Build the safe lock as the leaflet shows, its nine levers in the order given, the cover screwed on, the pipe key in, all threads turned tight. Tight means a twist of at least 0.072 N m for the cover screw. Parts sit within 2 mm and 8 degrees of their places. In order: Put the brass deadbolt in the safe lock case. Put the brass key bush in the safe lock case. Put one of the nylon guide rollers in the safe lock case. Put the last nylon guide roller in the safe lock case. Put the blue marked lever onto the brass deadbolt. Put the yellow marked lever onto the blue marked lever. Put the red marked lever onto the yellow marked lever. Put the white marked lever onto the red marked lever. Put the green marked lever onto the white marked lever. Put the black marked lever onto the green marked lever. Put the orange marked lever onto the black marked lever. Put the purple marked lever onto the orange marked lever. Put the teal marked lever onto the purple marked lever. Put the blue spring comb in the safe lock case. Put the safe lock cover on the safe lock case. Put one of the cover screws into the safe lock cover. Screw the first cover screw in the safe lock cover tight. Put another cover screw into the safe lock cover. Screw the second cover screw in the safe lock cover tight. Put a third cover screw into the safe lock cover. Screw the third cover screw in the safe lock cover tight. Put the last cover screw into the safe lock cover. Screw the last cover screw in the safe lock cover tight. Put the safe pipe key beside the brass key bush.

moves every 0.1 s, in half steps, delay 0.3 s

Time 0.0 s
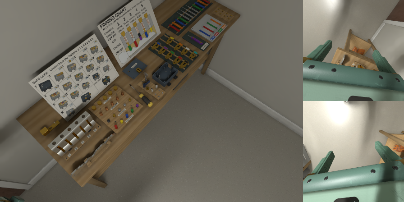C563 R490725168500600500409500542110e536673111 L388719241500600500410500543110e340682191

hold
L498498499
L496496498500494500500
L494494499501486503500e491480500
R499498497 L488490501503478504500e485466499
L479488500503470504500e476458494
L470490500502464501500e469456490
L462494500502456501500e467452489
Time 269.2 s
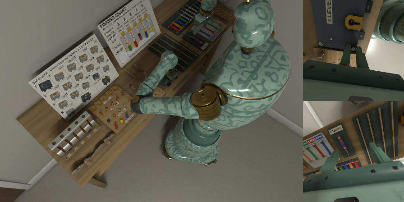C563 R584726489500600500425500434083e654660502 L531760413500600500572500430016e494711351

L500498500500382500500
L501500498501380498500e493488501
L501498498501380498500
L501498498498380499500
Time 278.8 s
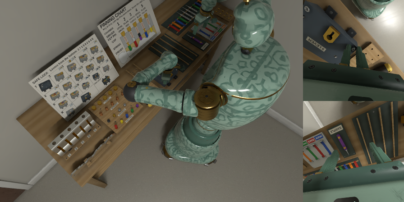C563 R584726489500600500425500434083e654661502 L531760413501600500485500401015e487691356

hold
L501500498500508500500
L501500498500548500500
L501500498500594500500e504516493
L500500500500616500500
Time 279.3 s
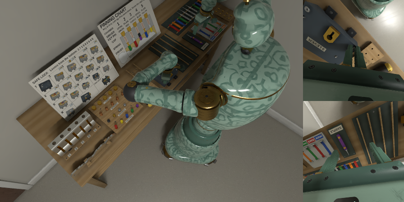C563 R584726489500600500425500434083e654661502 L531760413501600500484500401008e487691357

L500500500500618500500
L500500500500620500500
L500500500500620500500e503518495
L500500500500620500500
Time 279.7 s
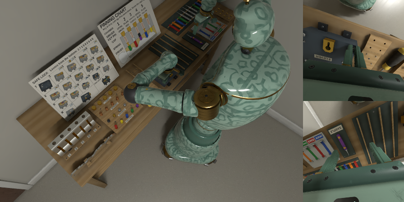C563 R584726489500600500425500434083e654660502 L531760413501600500434500425008e488693356

L500500500501620498500
L500500500501622498500
L501500498502620501500
L501500498502620501500e506520494
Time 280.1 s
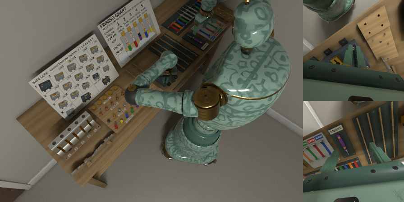C563 R584726489500600500425500434083e654661502 L531760413501600499400501504008e488696355

L501500498500620500500
L501500498500622500500
L501500498500622500500
L501500498500620500500e507518495
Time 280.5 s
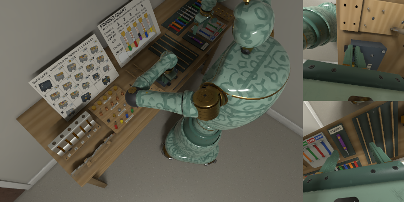C563 R584726489500600500425500434083e654661502 L530760413501600499440501580008e489699354

L501500498501620498500
L501500498501618498500
L501500498502618501500
L501500498502622501500e507520495
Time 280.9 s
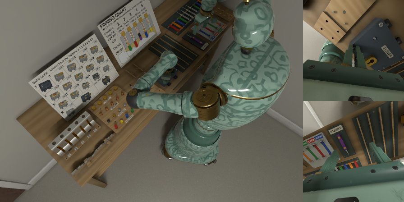C563 R584726489500600500425500434083e654661502 L530760413500600499525501597008e490703353

L501500498500620500500
L501500498500620500500
L501500498500620500500
L501502498500620500500e510520494
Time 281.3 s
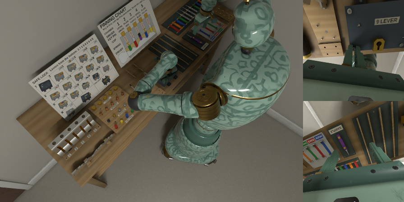C563 R584726489500600500425500434083e654661502 L531760413500600500590500543008e491706352

L501502498500612500500
L501500498500572500500
L501500498500526500500
hold
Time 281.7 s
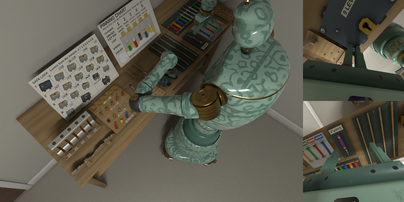C563 R584726489500600500425500434083e654661502 L531760413500600500590500457008e493709351

hold
L501500498500500500510
L501500498500500500508
hold
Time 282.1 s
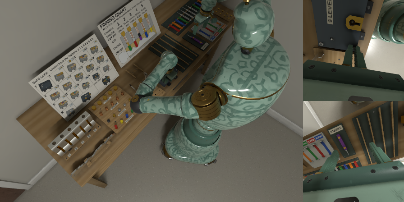C563 R584726489500600500425500434083e654661502 L531760413500600500572500431008e494711351

L500500500
L500500500500492500500
L500500500500452500500
L500498500500406500500
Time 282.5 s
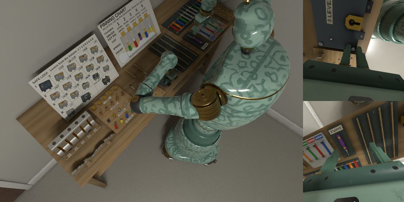C563 R584726489500600500425500434083e654661502 L531760413500600500572500431016e494711351

L500498500500384500500e494486503
L501498498500380500500
L501498498500380500500
L500498500500380500500
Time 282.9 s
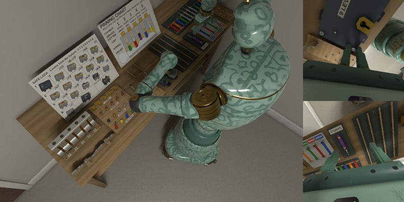C563 R584726489500600500425500434083e654661502 L531760413500600500595500470016e493709351

L500500500498380499500e495488502
L500500500498378499500
L501498498500380500500
L501498498500380500500
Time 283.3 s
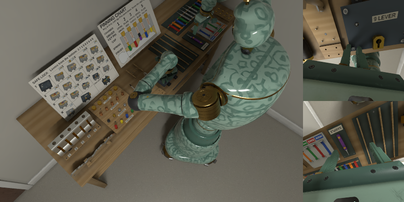C563 R584726489500600500425500434083e654661502 L531760413500600500584500555016e491705352

L501500498500380500500e495488502
L500498500500380500500
L500498500498380499500
L500498500498380499500
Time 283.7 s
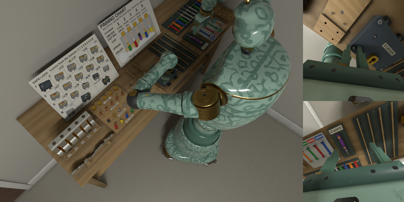C563 R584726489500600500425500434083e654660502 L531760413501600500510500599016e490702353

L500500500498380499500e497490505
L501500498500378500500
L501498498500378500500
L501498498500380500500
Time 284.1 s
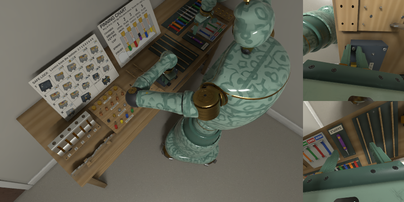C563 R584726489500600500425500434083e654660502 L531760413501600499438501579016e489699354

L500498500498380499500
L500500500498380499500e498490504
L500500500500380500500
L503500499500380500500
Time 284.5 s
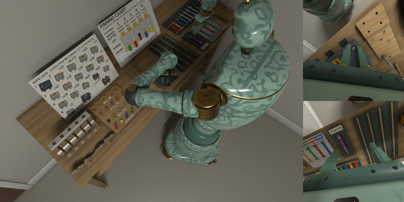C563 R584726489500600500425500434083e654661502 L531760413501600500400501490016e488696355

L500498500498380499500
L500498500498386499500
L501500498500430500500
L503498499500474500500
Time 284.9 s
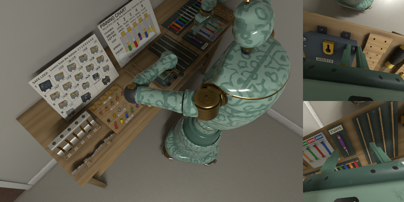C563 R584726489500600500425500434083e654661502 L531760413501600500444500417016e487693356

hold
L500500500
L500500500500502500485
hold
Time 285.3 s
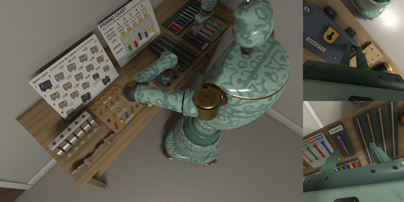C563 R584726489500600500425500434083e654661502 L531760413501600499485499401016e487691357

hold
hold
L500500500502508501500e500508496
L500500500502546501500e501514494
L500500500500588500500
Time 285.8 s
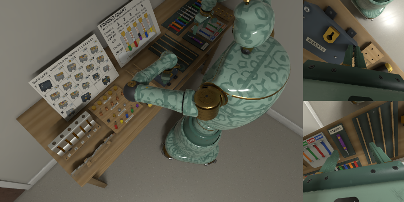C563 R584726489500600500425500434083e654661502 L531760413501600499484499401008e487691357

L500500500500610500500
L500500500502610501500
L500500500502612501500
L500500500500612500500e504518493
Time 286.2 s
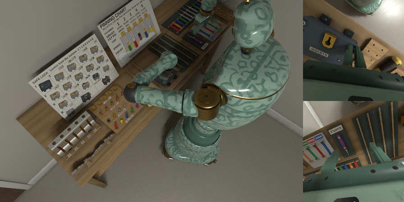C563 R584726489500600500425500434083e654661502 L531760413501600499453500412008e487693356

L500500500500612500500
L500500500500614500500
L500500500500612500500
L500500500500612500500
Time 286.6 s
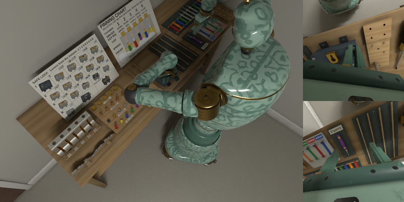C563 R584726489500600500425500434083e654661502 L531760413501600499403501475008e488695355

L500500500502614501500e506518494
L500500500503612499500
L500500500500614500500
L500500500500614500500
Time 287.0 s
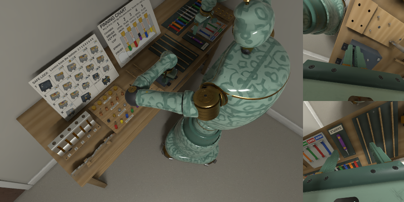C563 R584726489500600500425500434083e654661502 L530760413501600499417501555008e489698354

L501500498502614501500e506518494
L501500498502612501500
L501500498500612500500
L501500498500612500500
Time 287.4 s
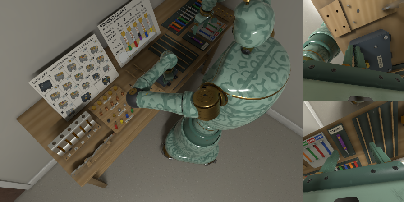C563 R584726489500600500425500434083e654660502 L530760413501600499485501599008e489701353

L501500498500614500500e507518495
L501500498500612500500
L501500498500614500500
L501500498500612500500
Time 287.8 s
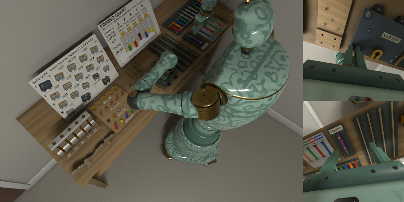C563 R584726489500600500425500434083e654661502 L530760413500600500563500578008e490704353

L501500498500614500500e508518493
L500500500500606500500
L500500500500568500500
hold
